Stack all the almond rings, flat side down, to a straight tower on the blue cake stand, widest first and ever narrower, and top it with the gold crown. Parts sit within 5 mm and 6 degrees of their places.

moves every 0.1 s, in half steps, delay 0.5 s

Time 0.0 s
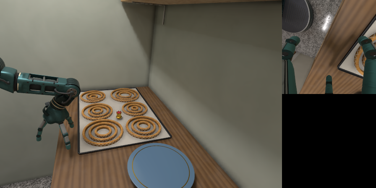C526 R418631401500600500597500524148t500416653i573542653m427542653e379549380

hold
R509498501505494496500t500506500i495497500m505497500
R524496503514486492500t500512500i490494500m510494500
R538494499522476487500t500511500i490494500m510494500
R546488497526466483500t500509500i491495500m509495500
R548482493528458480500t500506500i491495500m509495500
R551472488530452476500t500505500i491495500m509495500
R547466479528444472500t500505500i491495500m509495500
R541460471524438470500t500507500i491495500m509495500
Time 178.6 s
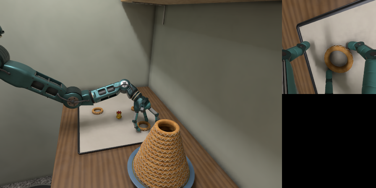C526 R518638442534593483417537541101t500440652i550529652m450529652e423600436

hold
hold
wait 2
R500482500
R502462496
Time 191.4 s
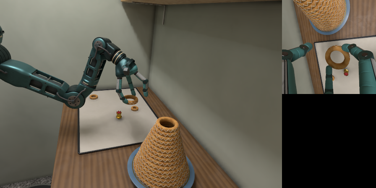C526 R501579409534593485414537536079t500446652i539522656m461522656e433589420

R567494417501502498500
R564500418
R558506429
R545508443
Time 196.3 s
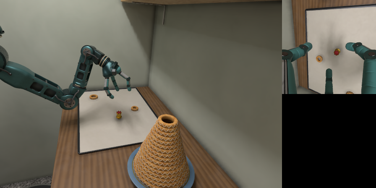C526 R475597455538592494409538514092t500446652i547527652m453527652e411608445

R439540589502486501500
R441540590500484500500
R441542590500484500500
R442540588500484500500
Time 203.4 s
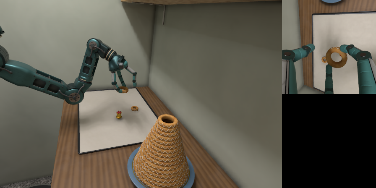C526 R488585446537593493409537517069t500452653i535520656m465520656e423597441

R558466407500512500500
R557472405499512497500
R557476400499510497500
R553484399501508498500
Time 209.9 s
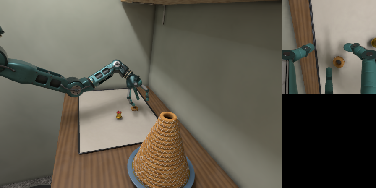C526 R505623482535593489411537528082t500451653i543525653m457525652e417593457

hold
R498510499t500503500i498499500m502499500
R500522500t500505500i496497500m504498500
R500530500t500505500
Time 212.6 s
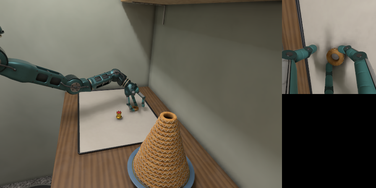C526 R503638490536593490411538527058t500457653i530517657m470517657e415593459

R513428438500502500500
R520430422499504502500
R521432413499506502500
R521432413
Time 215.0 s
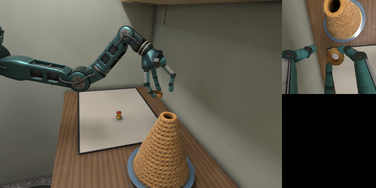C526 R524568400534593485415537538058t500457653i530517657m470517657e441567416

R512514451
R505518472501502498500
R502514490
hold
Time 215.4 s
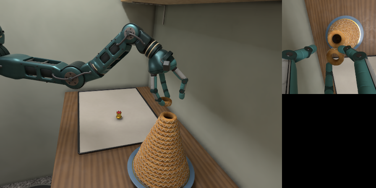C526 R529565377533593484416537540058t500457653i530517657m470517657e442557401

hold
hold
R499506502
R499512502499500502500
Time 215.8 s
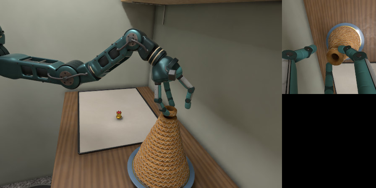C526 R531568370534593484417537541058t500457653i530517657m470517657e442555397

R501514503
R501510503
hold
hold
hold
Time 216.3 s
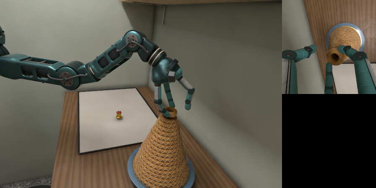C526 R531569370534593484417538541058t500457653i530517657m470517657e441557397

Ri498499500m502499500
Ri499500500m501500500
Rt500499500i501500500m499500500
Rt500498500i501501499m499501499
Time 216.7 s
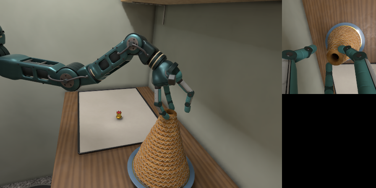C526 R531571370533593484417537541058t500457653i530517657m470517657e441558397

Rt500497500i502501499m498501499
R497498501t500496500i503502499m497502499
R497482501t500492500i506504498m493504498
R497468507i508504497m492505497
R485470526t500497500i505503497m495503497
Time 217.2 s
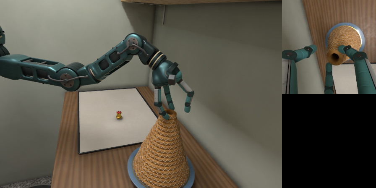C526 R531571370533593484417537541060t500457653i531518657m469518657e441558397

R470488550t500501500i502501498m498501498
R459516574t500503500m501500499
R454536585t500504500i499499499
R450548590499502502500t500505500
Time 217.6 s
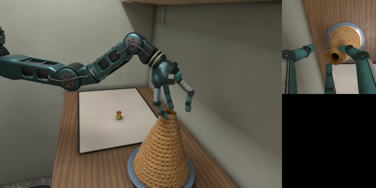C526 R531569370533593484417537541070t500451653i535520656m465520655e442555397

R448548589t500505500
R448548589t500505500
R448550589t500503500
R449552587
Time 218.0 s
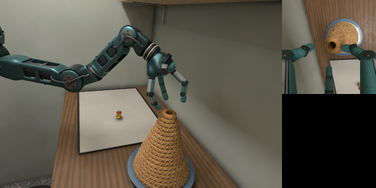C526 R524568381534593484417538541075t500451653i538522653m462522653e441568405

R451554586
R452556584
R452556584500498500500
R453556582
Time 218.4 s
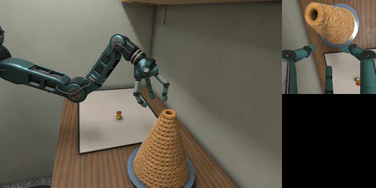C526 R515577397534593483417538541070t500456653i537521652m462522653e438580414

R451558581502498501500
R454562580501496503500
R454562580
R454564580499496502500
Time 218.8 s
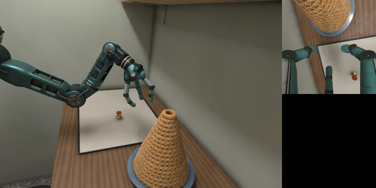C526 R504589417534593483417538541070t500457653i537521652m462522653e428596428

R454564580500496500500
R455562577500496500500
R457558573500496500500
R463554563
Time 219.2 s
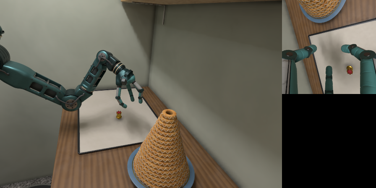C526 R495600432534593484416538540070t500457653i537521652m462522653e421604434

R472548551500498500500
R482540534502498501500
R490532518
R498518506
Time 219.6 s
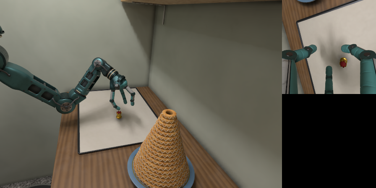C526 R484614450535593485415538537070t500457653i537521652m462522653e406614442

hold
hold
hold
R498510499t500503500i498499500m503498500
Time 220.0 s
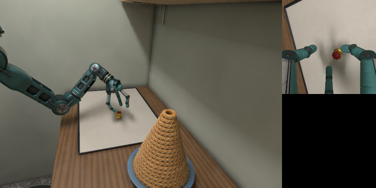C526 R479624460535593485415538536070t500457653i537521652m462522653e401617444

R499520502t500505500i496498500m508496500
R499530502t500505500m505497500
R501532503t500505500i496498500m505497500
R500532500t500505500i496498500m504498500
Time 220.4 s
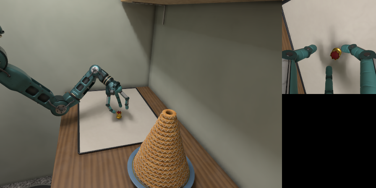C526 R479625460535593486415537536070t500457653i537521652m462522653e400617444

R500528500t500504500i496498500
R500520500t500502499m503498499
R499514502t500507498i492496498m508495497
R499508502t500502500i498499500m502499500
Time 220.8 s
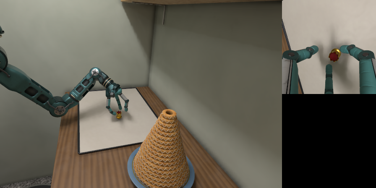C526 R479631460535593486415537536059t500463653i533519652m468519653e398619442

Rt500499501m499501501
Rt500497501
hold
Ri496498501m504498501
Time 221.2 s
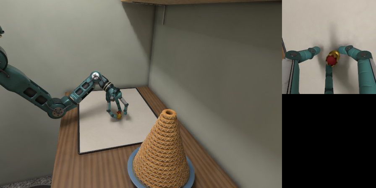C526 R479635461535593486415537536048t500468652i529517652m473516652e397620441

Rm504498501
hold
Ri496498501m505497500
Ri496497500m505497500
Ri495497500m505497500
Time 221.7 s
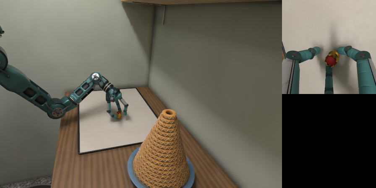C526 R479636461535593486415537536048t500467652i528516652m472516653e397620441

Ri494497499m506497499
Ri494497499m506496498
Ri494496498m507496498
Ri494496498
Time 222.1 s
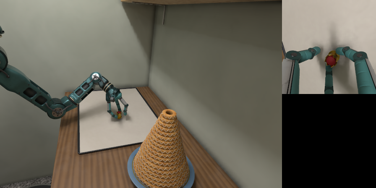C526 R479636461535593486415537536042t500467652i524514653m476514654e397620441

hold
hold
R501482498
R502462496
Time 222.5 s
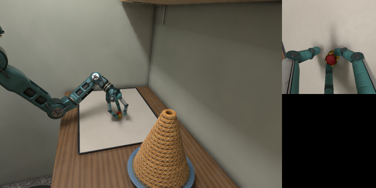C526 R479636461535593486415537536035t500467652i520511654m481511654e397620441

R508442486
R516432472
R528424453499502502500
R536424439497504501500
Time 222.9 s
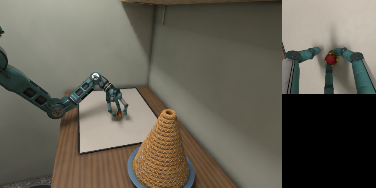C526 R479636461535593486415537536034t500467652i519511654m482511654e397620441

R539426432500504500500
R540424430500504500500
R540424430500504500500
R540424430498504499500
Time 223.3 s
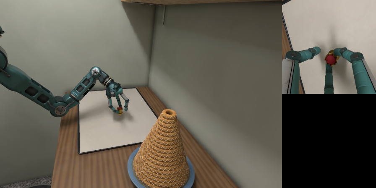C526 R481623457535593486415537536034t500467652i519511654m482511654e404616442

R540426430498504499500
R540424430
R539426432501504498500
R540426430501504498500
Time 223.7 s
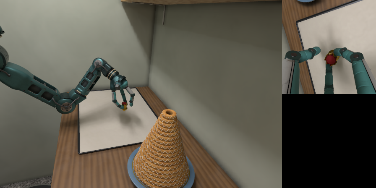C526 R488610444534593485415537538034t500467652i519511654m482511654e412610440

R541426428500504500500
R542428426
R542432426500502500500
R542434424501504498500
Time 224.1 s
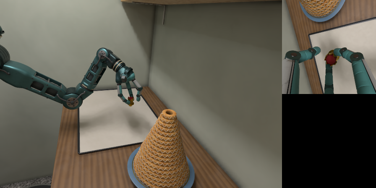C526 R497592428533593483416537540034t500467652i519511654m482511654e427596432

R543436423
R544440421499502497500
R548448416498502499500
R549458412
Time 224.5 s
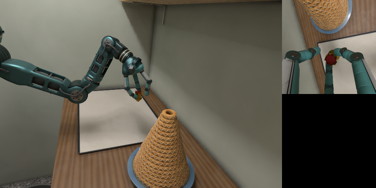C526 R505579415533593483417537542034t500467652i519511654m482511654e434586426

R550476410
R549492412
R545502423
R537508437
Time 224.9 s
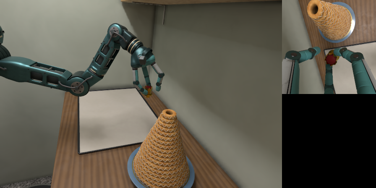C526 R514566399533593482418537544034t500467652i519511654m482511654e440571416

R525516461
R514518478
R506514492
hold
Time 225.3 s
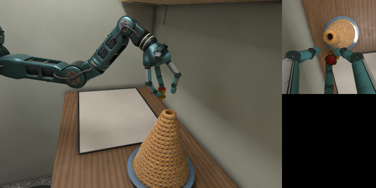C526 R524560380532593482418537545034t500467652i519511654m482511654e442557404

hold
hold
R499506502
R499514502
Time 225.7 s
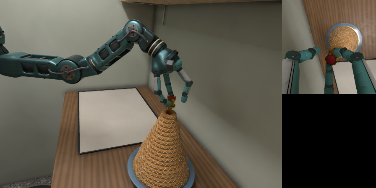C526 R530563371532593482418537545034t500467652i519511654m482511654e442551399

R499518502
R502516501
R500514500
R500512500
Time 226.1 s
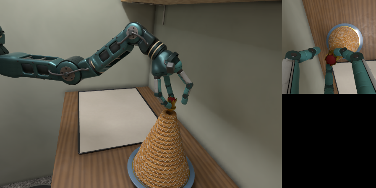C526 R530564370533593481419538544034t500467652i519511654m482511654e442552398

hold
hold
hold
Ri497498499m503498499
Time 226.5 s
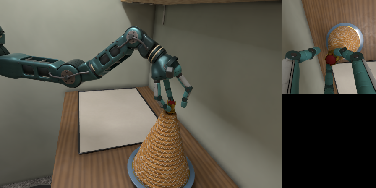C526 R530567371533593481419538544034t500467652i519511654m482511654e442556398

Ri499500500m501500500
Rt500499500i501500500m499500500
Rt500498500i502501500m499501500
Rt500497500m498501499
Rt500496500i502501499m498501499
Rt500495500i507504499m493504499
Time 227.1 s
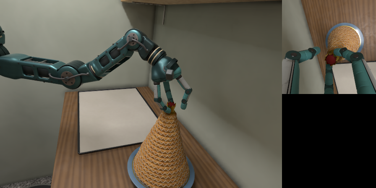C526 R530568371533593481419538544035t500467652i519511654m481511654e442556398

R499496502t500498500i508505499m491505499
R499480502t500501500m493504499
R499460502t500503500i503502499
R498440510503498499500t500504500
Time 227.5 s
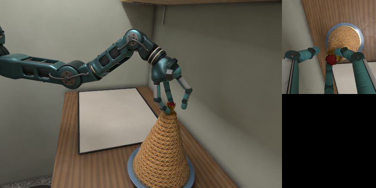C526 R530568371533593481419537544039t500465652i521512654m480512654e442556398

R497434529503494499500t500504500
R494454562500488500500
R491482594497484501500
R493504612500482500500
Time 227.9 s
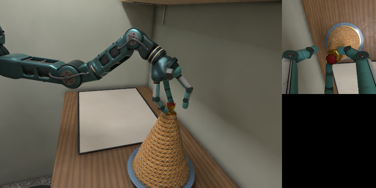C526 R530567371532593481419537544052t500462652i528516653m472516653e442555399

R493506616500482500500
R492508614500482500500
R490506613500480500500
R491504611502480501500
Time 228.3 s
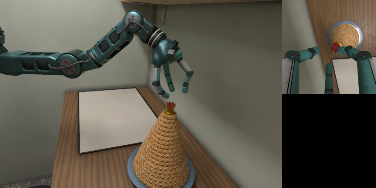C526 R530555377534593484417538541050t500467652i529517652m471517652e442547401

R490506613501482503500
R493506612500482500500
R491506609500482500500
R493504595500484500500
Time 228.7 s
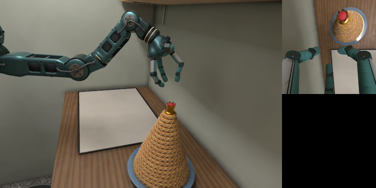C526 R528556400536593488412538530050t500467652i529517652m471517652e443554413

R494502578500486500500
R496502557500490500500
R497502538502494501500
R499502519
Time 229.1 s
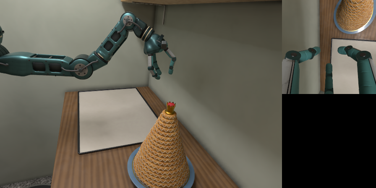C526 R526557427537593493409538516050t500467652i529517652m471517652e442557427

R500500506
hold
hold
hold
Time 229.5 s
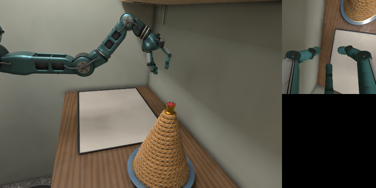C526 R525558441537593496408538508050t500467652i529517652m471517652e440556433

hold
hold
hold
hold
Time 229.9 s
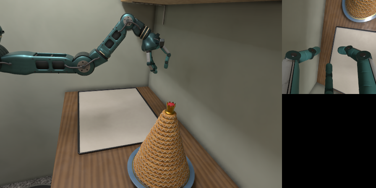C526 R525558443537593497408537508050t500467652i529517652m471517652e440556434

hold
hold
hold
hold
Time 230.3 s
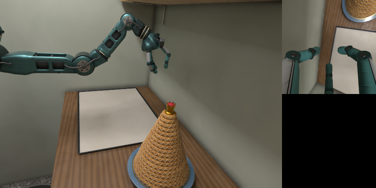C526 R525558443537593497408537508050t500467652i529517652m471517652e440556434

hold
hold
hold
hold
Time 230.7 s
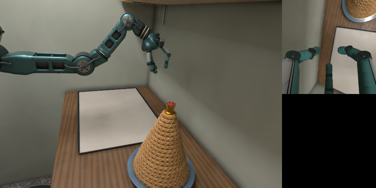C526 R525558443537593497408537508050t500467652i529517652m471517652e440556434

done
